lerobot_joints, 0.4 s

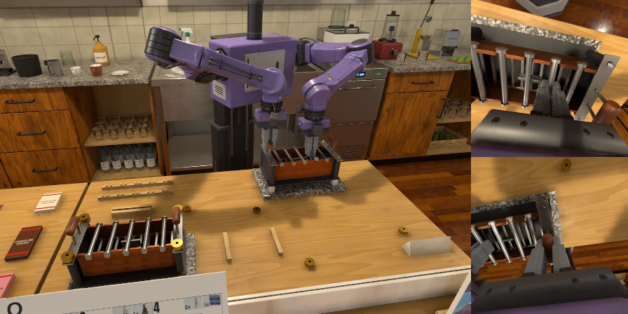R joints 131 50 48 125 83 83 61, 405 -185 168, -1 0 -100, -38 -93 0, 16. L joints 100 12 74 93 -59 -88 83, 462 -41 124, 7 -3 -100, 39 92 0, 9. Torso joints 751. Base. Camera 1112 -771 636, -73 47 -49, 54 84 0
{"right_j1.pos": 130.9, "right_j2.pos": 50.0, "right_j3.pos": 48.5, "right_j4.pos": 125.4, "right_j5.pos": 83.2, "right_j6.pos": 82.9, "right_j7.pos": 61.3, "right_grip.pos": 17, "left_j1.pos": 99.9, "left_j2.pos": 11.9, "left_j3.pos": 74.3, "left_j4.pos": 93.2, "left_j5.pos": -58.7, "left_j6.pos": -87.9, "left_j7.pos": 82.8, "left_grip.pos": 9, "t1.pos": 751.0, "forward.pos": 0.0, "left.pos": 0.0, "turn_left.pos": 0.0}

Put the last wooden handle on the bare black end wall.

{"right_j1.pos": 129.8, "right_j2.pos": 49.9, "right_j3.pos": 48.1, "right_j4.pos": 125.4, "right_j5.pos": 82.4, "right_j6.pos": 81.7, "right_j7.pos": 62.2, "right_grip.pos": 0, "left_j1.pos": 99.3, "left_j2.pos": 10.1, "left_j3.pos": 74.1, "left_j4.pos": 89.4, "left_j5.pos": -54.2, "left_j6.pos": -90.5, "left_j7.pos": 81.1, "left_grip.pos": 0, "t1.pos": 751.0, "forward.pos": 0.0, "left.pos": 0.0, "turn_left.pos": 0.0}
